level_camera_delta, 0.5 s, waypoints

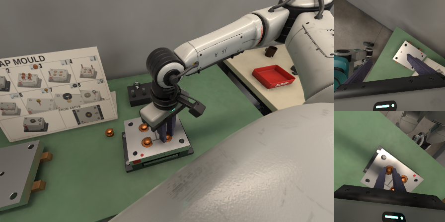R -1 421 244, 1 100 0, -72 1 -69, 23. L -442 255 -15, 0 100 0, -83 0 56, 128. Base. Head -34 50. Camera 526, 0 77 64, 100 0 0

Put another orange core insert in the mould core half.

R500500500499500500524 L500500500 B500500500 E501500
